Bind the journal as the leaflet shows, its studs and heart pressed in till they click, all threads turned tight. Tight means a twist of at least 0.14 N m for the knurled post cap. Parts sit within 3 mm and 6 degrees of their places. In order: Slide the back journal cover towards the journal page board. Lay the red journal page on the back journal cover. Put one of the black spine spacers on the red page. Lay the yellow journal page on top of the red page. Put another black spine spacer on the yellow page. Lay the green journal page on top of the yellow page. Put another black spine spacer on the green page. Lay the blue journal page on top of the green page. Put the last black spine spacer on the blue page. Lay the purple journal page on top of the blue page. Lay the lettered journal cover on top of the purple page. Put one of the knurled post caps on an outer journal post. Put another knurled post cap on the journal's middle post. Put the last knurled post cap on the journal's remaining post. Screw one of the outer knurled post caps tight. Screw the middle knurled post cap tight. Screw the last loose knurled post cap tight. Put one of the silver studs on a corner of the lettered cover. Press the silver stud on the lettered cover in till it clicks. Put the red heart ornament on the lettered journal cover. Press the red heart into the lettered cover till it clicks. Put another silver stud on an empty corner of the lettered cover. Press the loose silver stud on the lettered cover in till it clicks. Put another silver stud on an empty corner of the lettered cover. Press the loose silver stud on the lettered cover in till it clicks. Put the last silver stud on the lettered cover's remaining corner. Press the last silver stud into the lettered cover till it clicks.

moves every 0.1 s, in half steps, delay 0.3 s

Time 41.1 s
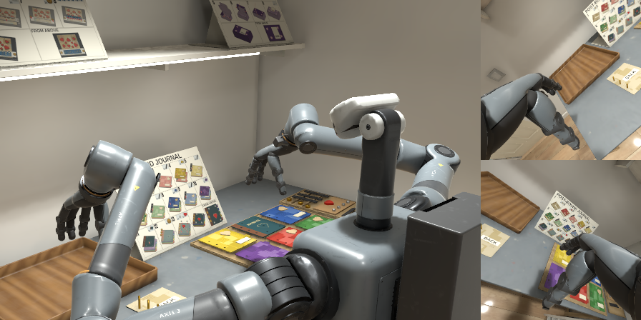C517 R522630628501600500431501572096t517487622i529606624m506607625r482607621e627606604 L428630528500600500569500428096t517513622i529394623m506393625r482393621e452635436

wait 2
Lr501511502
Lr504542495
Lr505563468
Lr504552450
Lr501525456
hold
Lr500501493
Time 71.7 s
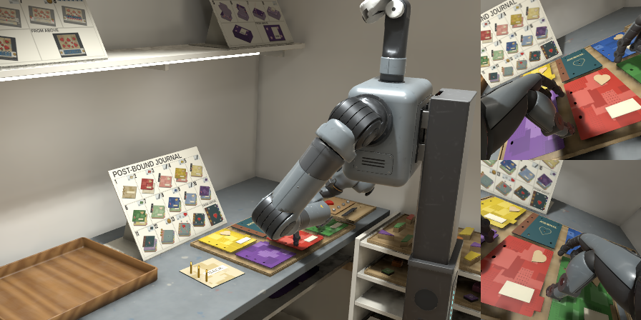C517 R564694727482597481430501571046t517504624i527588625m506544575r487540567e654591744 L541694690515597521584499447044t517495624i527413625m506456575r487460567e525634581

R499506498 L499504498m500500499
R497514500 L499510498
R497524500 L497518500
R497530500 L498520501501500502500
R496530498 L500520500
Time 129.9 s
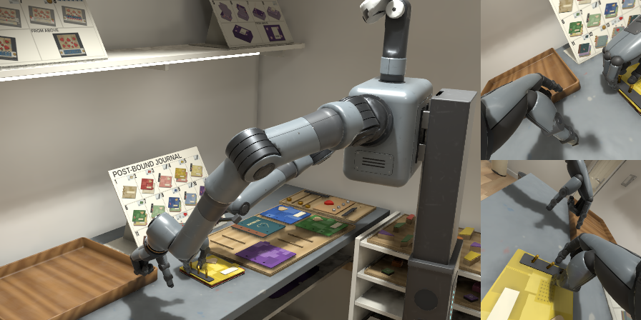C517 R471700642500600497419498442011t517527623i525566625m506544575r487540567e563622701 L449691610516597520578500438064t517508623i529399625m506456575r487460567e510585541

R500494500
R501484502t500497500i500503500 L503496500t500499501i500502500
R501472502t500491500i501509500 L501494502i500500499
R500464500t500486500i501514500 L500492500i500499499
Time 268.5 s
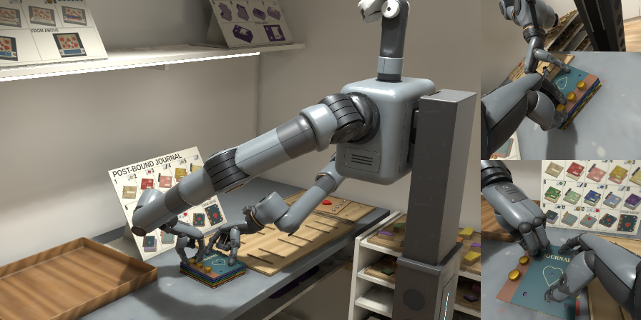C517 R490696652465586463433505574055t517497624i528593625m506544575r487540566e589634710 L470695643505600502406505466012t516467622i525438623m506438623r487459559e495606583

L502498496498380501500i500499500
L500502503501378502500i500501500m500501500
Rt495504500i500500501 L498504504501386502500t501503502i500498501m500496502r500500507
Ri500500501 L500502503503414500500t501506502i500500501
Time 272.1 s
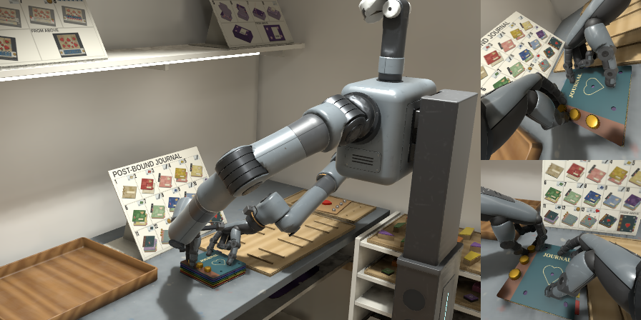C517 R491696652465586463433504574047t519503624i527588626m506544569r487540561e589634710 L471694643499600505517505402016t517469623i525437624m506436625r487460567e503596552

Ri500503500m500500501r500501502 L498502504500474500500r500500497
Rt497498499m500500503r500500503 L498502504500494500500i499512496m500510496r500500497
Ri500504499m500500504r500500503 L497502502500516500500r500500497
Rt497497499r500499503 L497502500500526500500i499510497m500509497r500500497
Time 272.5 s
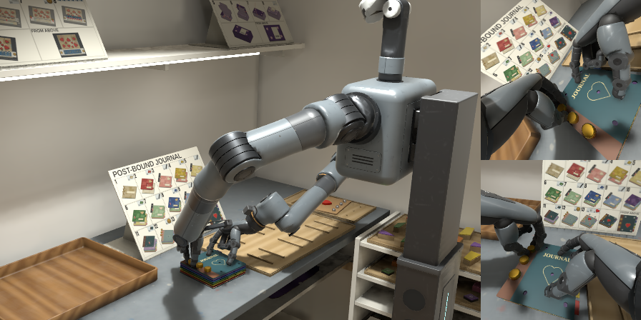C517 R491696652465586463433504574047t519503625i527588626m506544567r487541560e589634710 L471694643498600505537505407011t515466622i525439624m506438623r487460564e498588556

Rm500500503 L497502500500528500500t504480492i499509497m500508496r500500497
Ri500503500r500500502 L497502500500528500500t504482494m500508497
Rm500500502 L498502501502528499500t503484494i499509497m500507497r500499497e516534495
Rr500500501 L498500501502528499500t502488496i499507498m500504498
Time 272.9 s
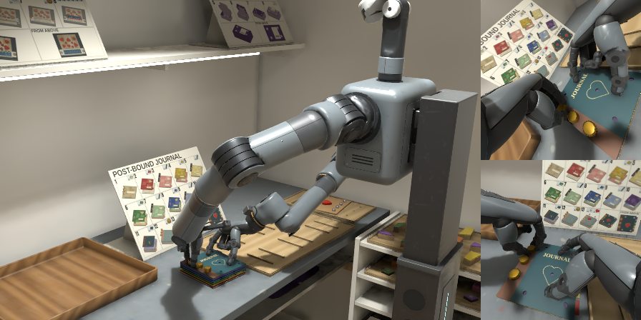C517 R491696652465586463433504574048t520502624i528590625m506544571r487541563e589634710 L471694643498600505526505404010t516465622i525438624m506438624r487460560e501593553

L498502501499526498500t502487496
L498502501499534498500i499508498m500505498r500499499
Rr500500501 L497502500500568500500t501492498i500505499m500503500
L497502500502602499500t501491497m500503499r500499499
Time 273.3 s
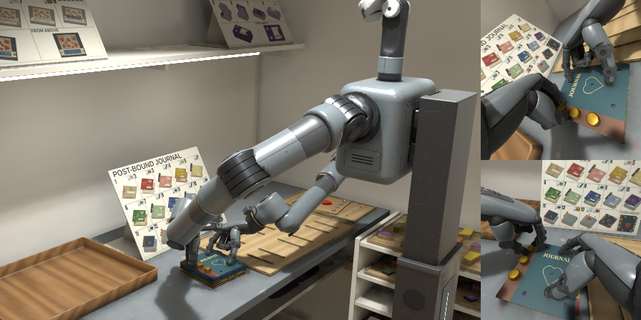C517 R490696652465586463433504574050t520501624i528591625m506544573r487541565e589634710 L471694643500600505503505400011t517466623i525438624m506438623r487459557e504600552

Rm500500501 L497502500500618497500t501489497i499506498
Ri500502500 L497500500499620498500t501492498i500505499
L498500501499618498500t500498500i500501500m500501500
L499498498499596498500t500501500i500499500m500499500
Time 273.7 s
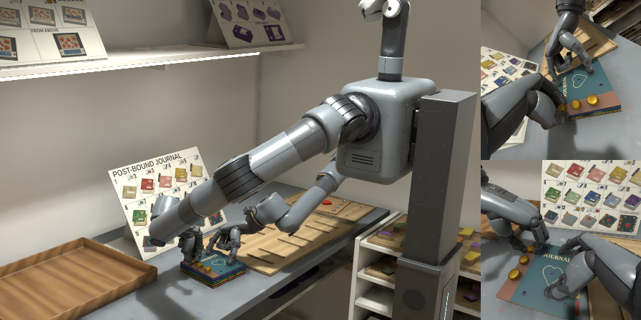C517 R490696652465586463433504574050t520501624i528591625m506544573r487541565e589634710 L470694643503600505441506420012t517466623i525438624m506438624r486457556e500606565

L499498498497512500500i500498500m500498500r500500501
L500500497496426501500t500501499i500497500m500497500
L501500494498388501500t500501499i500496500m500497500
L500500497498380501500t500504499i500495500m500495500r500501502
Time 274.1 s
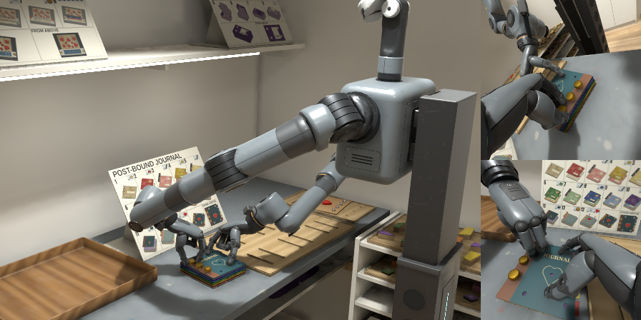C517 R490696653465586463433504574050t520501624i528591626m506544574r487541565e590634710 L470694644505600503405506468015t517469624i525438624m506437624r486457556e495607583

L500502500498378501500t500505500r500501505
L500504503501386502500t500499501i500503500m500503501r500502509
L498502501503420500500m500504501
L498502501503456500500r500501505
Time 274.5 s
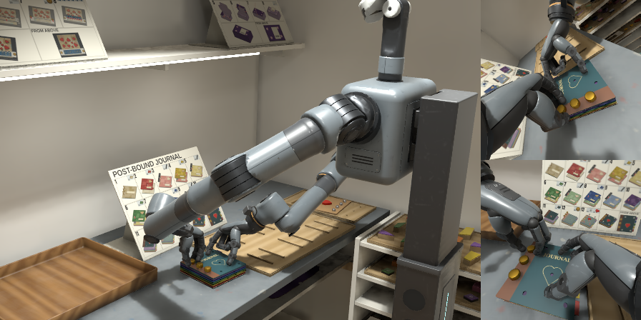C517 R491696652465586463433504574050t520501624i528592626m506544574r487541565e589634710 L471694643502600503467504406024t517472622i525432624m506432624r487458559e502604558

L497502500501470502500t500500501i500499500
L498502501501474502500t501491498i500504499m500505498r500500499
L498504501500474500500t502481493i499509497m500510495r500500497
L498504501500474500500t503472489i499515496m500514494
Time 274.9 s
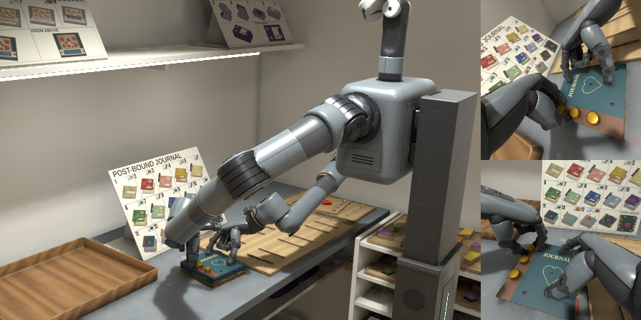C517 R490696652465586463433504574050t520501624i528592626m506544574r487541565e589634710 L471694643500600505510505401018t517470624i525436624m506436625r487460567e505599552

L498504501500474500500t502481493i499510497m500510496r500500497
L497502502500474500500t503481493i499510497m500511496r500500497
L497504502500476500500t503482493i499509497m500510496
L498504504500490500500t503483494i499507498m500509497r500500497
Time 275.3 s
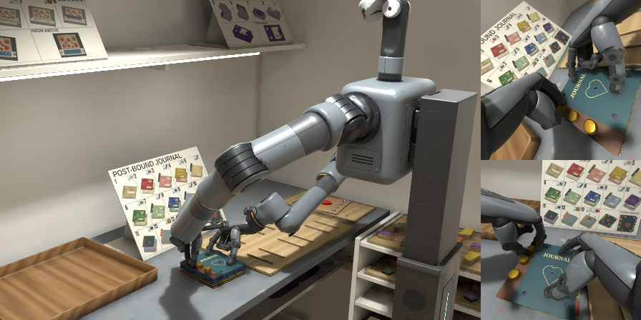C517 R491696652464586463433504574050t520501624i528592626m506544574r487541565e589634710 L471694644499600505528505404010t516465622i525439624m506438624r487460563e502594552

L497504502500506500500t504485495i500506498m500507497e515528486
L496504498499516498500t504486496i500505499m500506498r500500497e530546470
L495504496499520498500t504488496i500503499m500505498r500499498
L496504498500522500500t502490497m500505498r500499498
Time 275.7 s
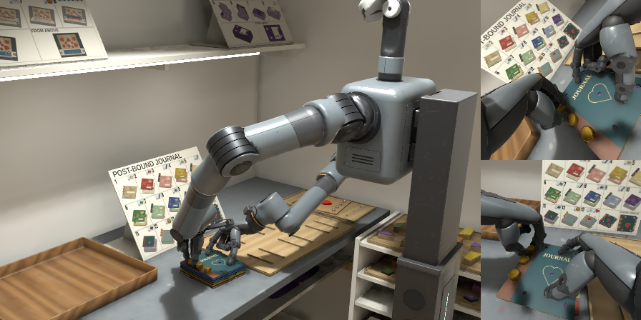C517 R491696652464586463433504574050t520501624i528592626m506544574r487541565e589634710 L471694644498600505535505407011t515467623i525440624m506439624r487460560e500590555

L497504500500522500500t501491497m500504498
L497502500500522500500r500499499
L497502500500522500500t500490497i500505498m500505498
L498502501502520499500i500506498r500499499
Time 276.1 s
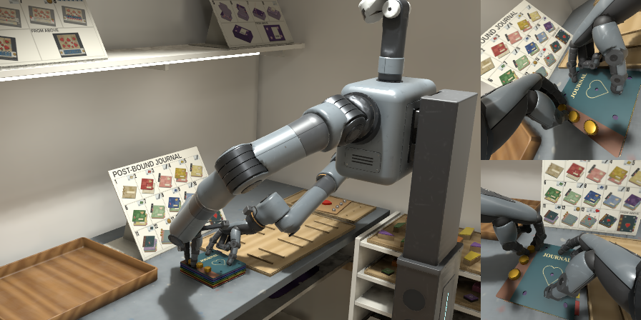C517 R491696652464586463433504574050t520501624i528592626m506544574r487541565e589634710 L471694644499600505521505402011t518466623i525438624m506439624r487459558e504598551

L498502501502520499500t499492498i500505499m500504499r500499499e510522500
L499502498500520500500t500491497m500505498
L499502498500526500500
L497504500499562498500t501490497
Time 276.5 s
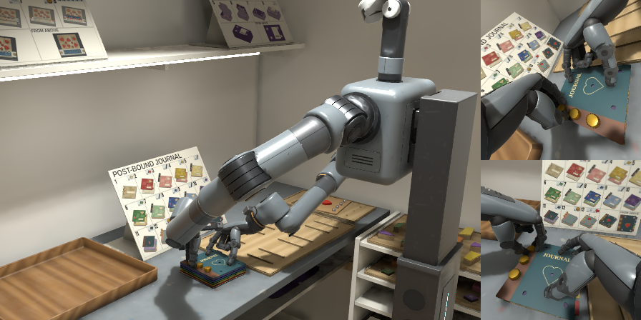C517 R491696652464586463433504574050t520501624i528592626m506544574r487541565e589634710 L471694644500600505506505400012t518467623i525438624m506439624r486458557e506602551

L496504498499598498500i500505498
L496502498500614497500i500506498m500506498
L497500500500612497500t501488497m500507498
L497500500499570498500t501487496i500507498m500508497
